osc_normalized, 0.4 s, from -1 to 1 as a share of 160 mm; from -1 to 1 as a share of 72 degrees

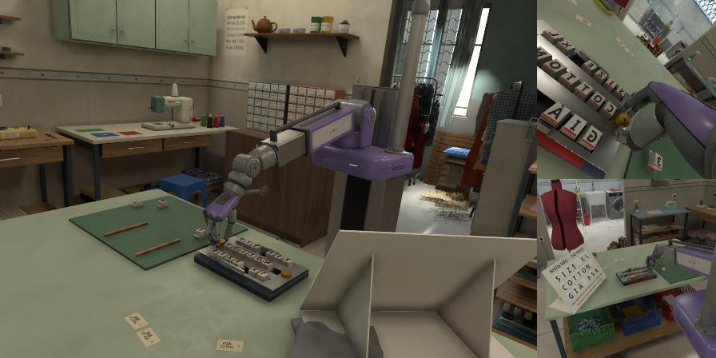R 743 79 47, -1 -1 -100, 99 17 -1, 28, tips 14 26 122, 24 69 122, 6 69 122, -8 28 67, -17 30 58. Base. Camera 1354 862 518, -68 -68 -27, -72 69 8

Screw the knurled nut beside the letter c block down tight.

[0.002, -0.004, 0.001, -0.001, 0.000, 0.249, 0.56, 0.006, 0.032, 0.000, 0.000, -0.012, 0.000, 0.000, -0.027, 0.000, -0.006, 0.019, 0.064, -0.007, 0.012, 0.071, 0.000, 0.000, 0.000]
